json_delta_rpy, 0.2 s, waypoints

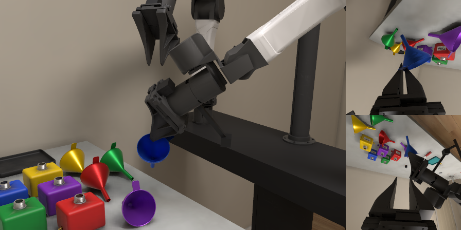R 354 -117 297, 54 41 -74, -56 83 5, 31. L 406 -38 142, 46 -70 -55, 62 70 -36, 4. Camera 795 597 387, -55 -80 -25, -83 56 0

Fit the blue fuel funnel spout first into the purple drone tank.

{"right": {"position": {"x": 10.0, "y": 5.7, "z": 1.9}, "rotation": {"roll": 0.1, "pitch": 1.7, "yaw": -1.8}}, "left": {"position": {"x": -2.4, "y": 0.5, "z": 4.0}, "rotation": {"roll": 1.7, "pitch": -4.5, "yaw": -6.3}, "grip": 0.00}}
